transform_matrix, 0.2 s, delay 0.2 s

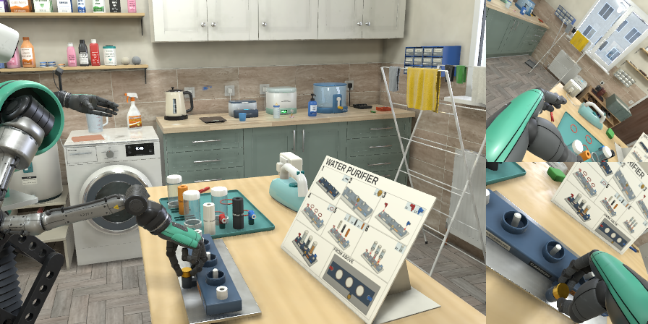R 141 -628 57, 1 0 -100, 78 -62 1, 17, tips 12 28 124, 25 62 126, 6 59 125, -10 41 57, -22 41 51. L 494 95 366, 1 -96 -27, -100 -4 8, 96, tips 15 12 123, 21 -106 124, 4 -106 125, -13 -107 122, -28 -104 102. Base. Camera -580 -1316 570, 79 56 -24, 58 -82 -2
right matrix: 0.624 0.781 0.006 0.141 0.781 -0.624 -0.004 -0.628 0.001 0.007 -1.000 0.057; gripper: 0.017; thumb: 0.012 0.028 0.124; index: 0.025 0.062 0.126; middle: 0.006 0.059 0.125; ring: -0.010 0.041 0.057; little: -0.022 0.041 0.051
left matrix: 0.084 -0.996 0.013 0.494 -0.270 -0.035 -0.962 0.095 0.959 0.078 -0.272 0.366; gripper: 0.096; thumb: 0.015 0.012 0.123; index: 0.021 -0.106 0.124; middle: 0.004 -0.106 0.125; ring: -0.013 -0.107 0.122; little: -0.028 -0.104 0.102
base: 0.000 0.000 0.000

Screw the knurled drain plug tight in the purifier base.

right matrix: 0.998 0.057 0.008 0.143 0.057 -0.998 0.000 -0.626 0.008 0.000 -1.000 0.056; gripper: 0.002; thumb: 0.019 0.043 0.120; index: 0.023 0.053 0.123; middle: 0.006 0.056 0.123; ring: -0.010 0.042 0.057; little: -0.022 0.042 0.051
left matrix: 0.085 -0.996 0.013 0.495 -0.270 -0.035 -0.962 0.095 0.959 0.078 -0.272 0.366
base: 0.000 0.000 0.001
